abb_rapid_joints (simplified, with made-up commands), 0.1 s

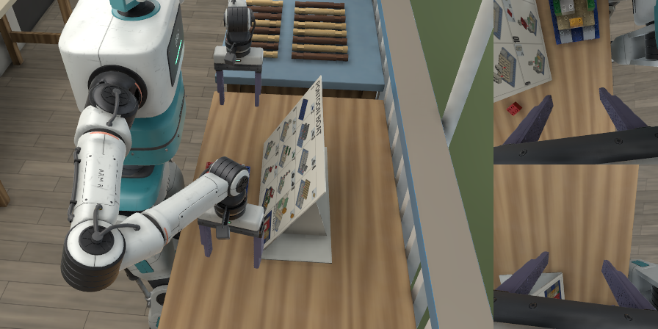R joints 65 85 -85 138 -106 78 -22, 277 -321 117, 0 0 -100, -97 24 0, 103. L joints 73 56 -83 143 79 -93 -6, 271 188 158, 0 0 -100, -100 5 0, 90. Torso joints 394. Base. Camera 341 -973 1067, -3 70 -71, 100 3 -1
T_ROB_R: MoveAbsJ [65.1,85.4,-85.0,138.4,-106.2,78.4,-21.6], v10, fine, tool0;
T_ROB_R: g_MoveTo 102.8;
T_ROB_L: MoveAbsJ [73.1,55.6,-83.5,142.8,78.5,-93.0,-6.5], v10, fine, tool0;
T_ROB_L: g_MoveTo 89.5;
Set_torso [394.1];
Set_base [0.0,0.0,0.0];

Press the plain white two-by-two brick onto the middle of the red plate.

T_ROB_R: MoveAbsJ [65.1,85.4,-85.0,138.4,-106.3,78.4,-21.6], v10, fine, tool0;
T_ROB_L: MoveAbsJ [73.1,55.6,-83.5,142.9,78.4,-93.3,-6.4], v20, fine, tool0;
Set_base [-0.1,0.0,0.0];
